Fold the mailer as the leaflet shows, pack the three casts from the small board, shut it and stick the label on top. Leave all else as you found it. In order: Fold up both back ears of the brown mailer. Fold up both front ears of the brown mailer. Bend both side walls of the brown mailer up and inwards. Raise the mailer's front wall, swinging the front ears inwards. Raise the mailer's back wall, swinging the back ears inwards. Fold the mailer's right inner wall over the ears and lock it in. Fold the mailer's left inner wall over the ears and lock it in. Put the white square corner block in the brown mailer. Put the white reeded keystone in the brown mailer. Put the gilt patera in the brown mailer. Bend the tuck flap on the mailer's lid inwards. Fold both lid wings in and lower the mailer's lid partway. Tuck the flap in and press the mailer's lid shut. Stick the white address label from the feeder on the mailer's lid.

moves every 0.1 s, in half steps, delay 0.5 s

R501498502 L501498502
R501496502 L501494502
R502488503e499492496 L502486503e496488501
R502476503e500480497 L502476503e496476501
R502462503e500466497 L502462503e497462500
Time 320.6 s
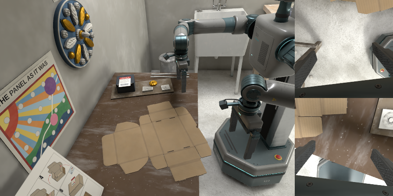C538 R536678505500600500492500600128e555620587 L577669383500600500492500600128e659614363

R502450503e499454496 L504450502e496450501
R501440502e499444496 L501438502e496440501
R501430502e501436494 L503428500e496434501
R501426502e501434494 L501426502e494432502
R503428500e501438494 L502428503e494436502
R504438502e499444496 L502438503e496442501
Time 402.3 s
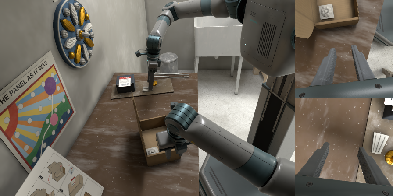C538 R489673508483598498494501600066e534592583 L512661368493595530598500522035e586613303

hold
R501498502
hold
R504506499500502500500
R507544493502504499500
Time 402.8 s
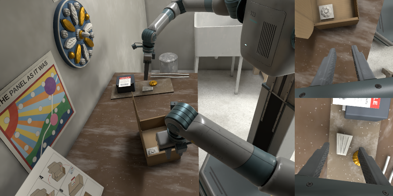C538 R483675535482598499500501600066e549586596 L512661369493595530598500522035e586613303

R508586487502506499500e474534477
R507616485
R504620492
R505598497
R504570499
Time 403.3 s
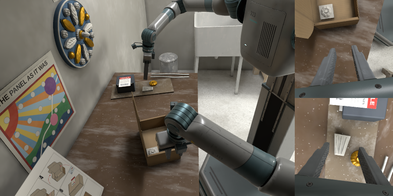C538 R483676536482598500501500600066e550585597 L512661368493595530598500522035e586613303

R503540498
R504524499
R502512499
hold
hold
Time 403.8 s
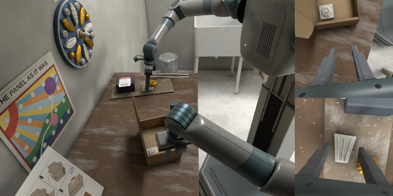C538 R483697534483599501503500600066e546593592 L511661368493595530598500522035e586613303

hold
hold
hold
hold
R502496496
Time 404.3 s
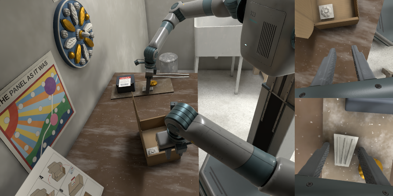C538 R483701534483598501503500600066e545596591 L511661368493595530598500522035e586613303

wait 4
R503498500500500500473
hold
hold
hold
R502478499
R502438499500500500492
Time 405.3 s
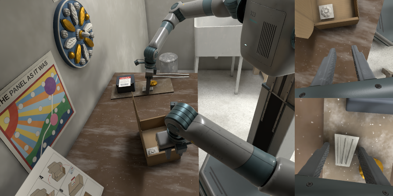C538 R483701534483598501503500600066e545596591 L512661368493595530598500522035e586613303

R502400499
R502376499
R506376491
R508386477e497460507
R513410446500496500500
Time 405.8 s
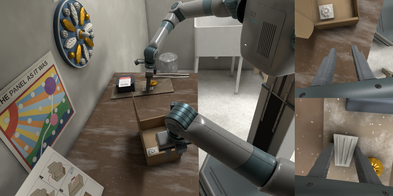C538 R483700534483598501503500600046e545596591 L511661368493595530598500522035e586613303

R520440407500492500500
R528466374500490500500
R531480355500488500500
R530486346500488500500e412540418
R528490343499488498500e407536407
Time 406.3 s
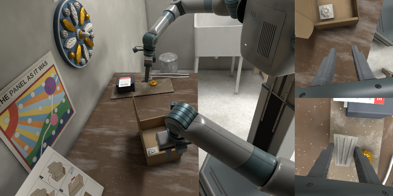C538 R484678532482598501503500600046e548588595 L512661368493595530598500522035e586613303

R522496342499488498500
R516500344499488498500
R509506344500488500500
R502508344498488501500
R496512343498490501500
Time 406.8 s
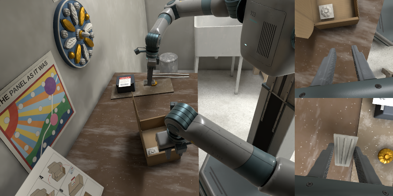C538 R489672507482598500496500600046e537591586 L511661368494595530598500522035e586613303

R491514342498490501500e432532357
R486518343498490501500
R483518342498490501500
R484520344498490501500
R484518344498490501500
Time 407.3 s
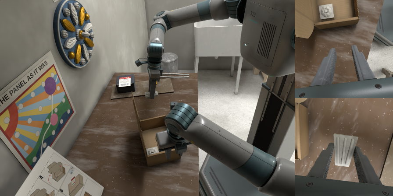C538 R491673476483599498488500599046e519599563 L511661368493595530598500522035e586613303

R489514370e477514371
R492508417
R498502462
R500498490498498501500
R501498502
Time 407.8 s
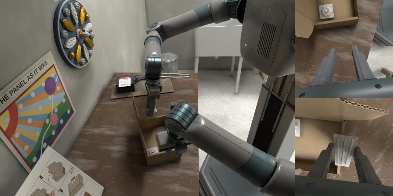C538 R488677445484599497481500598046e508605535 L512661368493595530598500522035e586613303

hold
R500504503 L501498502
R494536502501500502500
R488574501
R488606501
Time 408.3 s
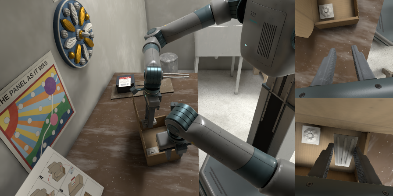C538 R487679431483599496479500598046e505607518 L512661368493595530598500522035e586613303

R492614503
R497596502
R501568504e513530491
R502542503
R502524503
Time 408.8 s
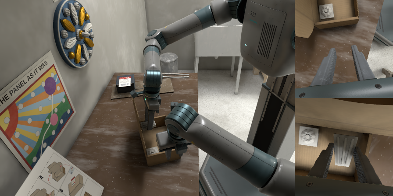C538 R486685431483599497479500598046e506609518 L512661368493595530598500522035e586613303

R503514500500500500500
hold
hold
hold
hold
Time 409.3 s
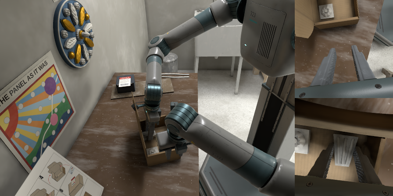C538 R485701431483598497479500598046e509618516 L512661368493595530598500522035e586613303

R501498502500500500511
hold
R501498502
hold
R502492503
R507458503
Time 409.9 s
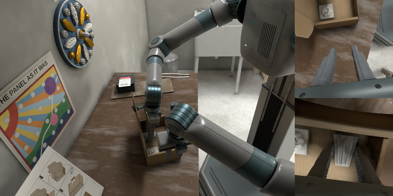C538 R485703431483598497479500598047e510619515 L512661368493595530598500522035e586613303

R510420503
R511388505
R514378512e477442519
R517390534e481444536
R519408560e490450559
R523436597e505462593
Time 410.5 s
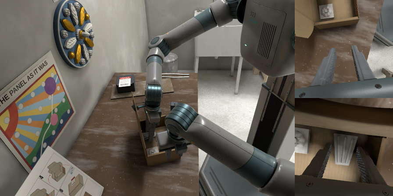C538 R485700431483598497479499598057e509618516 L512661368493595530598500522035e586613303

R525460627500502497500e520472621
R527474648e533476639
R527480658500504500500e545476645
R528482660e555472650
R528484660500504500500e565468646
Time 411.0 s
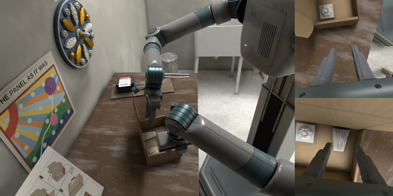C538 R488679436482598497479500598057e506608522 L512661368493595530598500522035e586613303

R527484658e572462643
R524486657
R519488658502502499500
R515492659502504499500
R511496659
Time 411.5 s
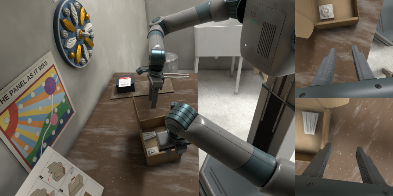C538 R492674465482598496480500598057e512603549 L512661368493595530598500522035e586613303

R505498659502504499500
R501502659502504499500
R496504660500504500500
R492508661500504500500
R491510659500504500500
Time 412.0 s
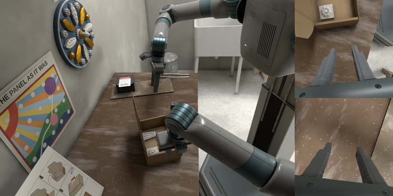C538 R496672496482598497482500598057e528595577 L512661368493595530598500522035e586613303

R488510659501504502500
R489510650501504502500
R493506611501504502500
R496502564
hold
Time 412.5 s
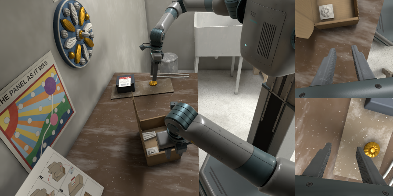C538 R495673528483599497485500599057e550585597 L512661368493595530598500522035e586613303

hold
hold
hold
R505544497502500499520
R505590494e466530483
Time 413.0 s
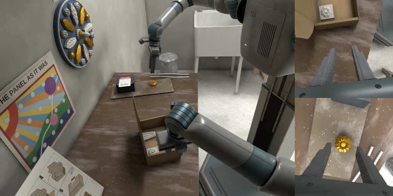C538 R493675551483598497487500599057e564578605 L512661369493595530598500522035e586613303

R505624494
R504624495500500500500
R504598499
R506570498
R504542499
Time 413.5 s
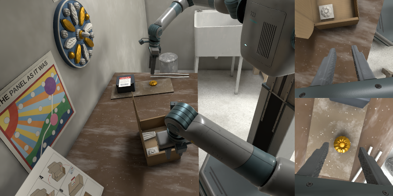C538 R492676552482598498487500599068e564578605 L511661369493595530598500522035e586613303

R503524498
R502512499
hold
hold
R503498500
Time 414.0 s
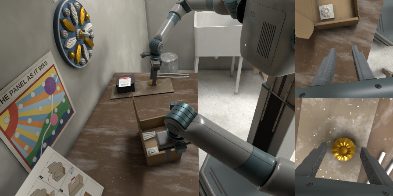C538 R493699551483599498487500599077e558586601 L511661369493595530598500522035e586613303

hold
hold
R502498499500500500469
hold
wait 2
R502476499
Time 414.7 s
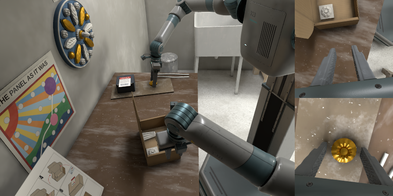C538 R493701551483599498487500599077e557588600 L511661368493595530598500522035e586613303

R502436499
R502396499
R503374498
R505374489
R506388471
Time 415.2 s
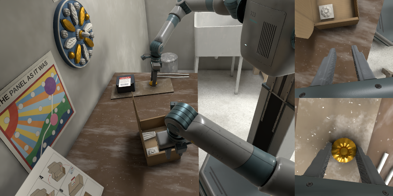C538 R493701551483599498487500599054e557588600 L511661368493595530598500522035e586613303

R509414437
R512444396500498500500
R516468364e425528460
R517482345500496500500
R518488340500496500500
